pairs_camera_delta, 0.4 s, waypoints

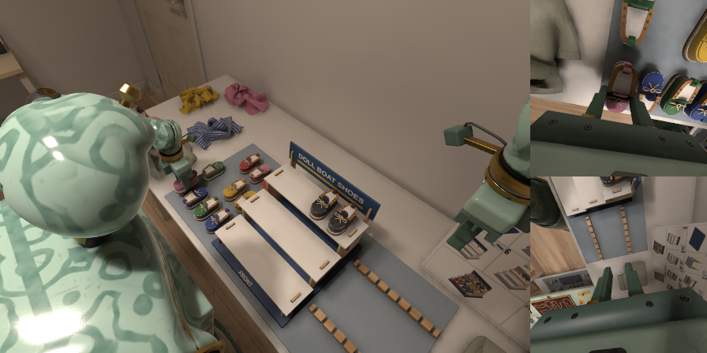R 297 87 430, 2 65 76, 75 -51 41, 23. L -275 16 959, 2 64 76, 66 56 -50, 39. Base. Camera 799, -2 -65 -76

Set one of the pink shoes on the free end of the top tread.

R: position x=+0 y=+0 z=+0 | L: position x=+117 y=-42 z=-94 rotation rx=-0.1 ry=+0.0 rz=+0.1 grip=-6
